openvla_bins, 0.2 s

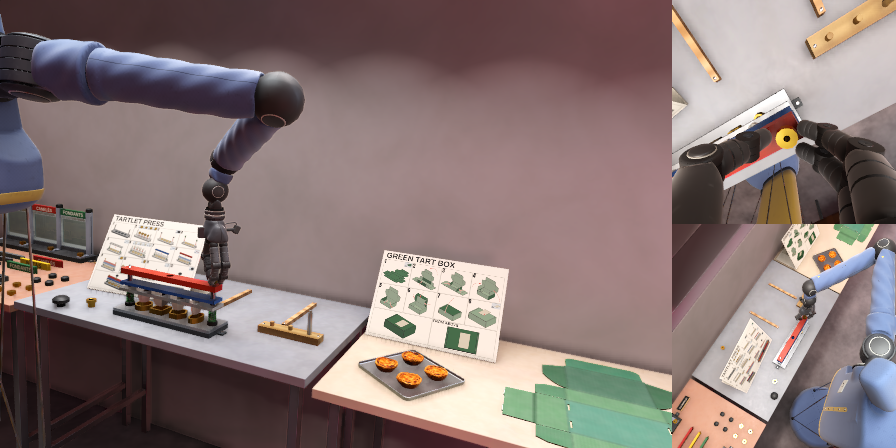R -378 159 1495, -7 98 17, 57 18 -80, 30, tips 0 -27 176, 15 25 178, -15 26 178. Base. Camera 1419, 7 -98 -17

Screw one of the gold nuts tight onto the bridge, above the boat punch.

127 129 127 133 56 116 49 128 128 128 128 128 128 128 128 128 128 128 128
